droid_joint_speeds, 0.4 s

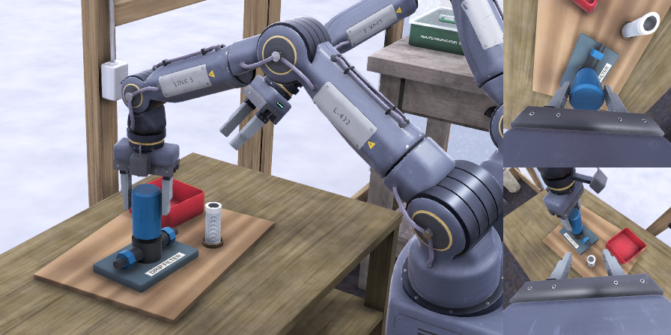R joints 2 38 31 100 133 -19 5, 552 27 247, 46 51 -73, 75 -66 0, 59. L joints -15 60 -25 56 2 66 109, 634 187 140, 0 0 -100, -95 -32 0, 63. Torso joints 537. Base. Camera -222 1300 837, 45 -79 -40, -86 -51 4

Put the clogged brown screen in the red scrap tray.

[0.00, 0.00, 0.00, 0.00, 0.00, 0.00, 0.00, 0.47, 0.18, -0.03, 0.41, -0.03, -0.39, 0.04, -1.89, 0.42, 0.000, 0.000, 0.000, 0.000]
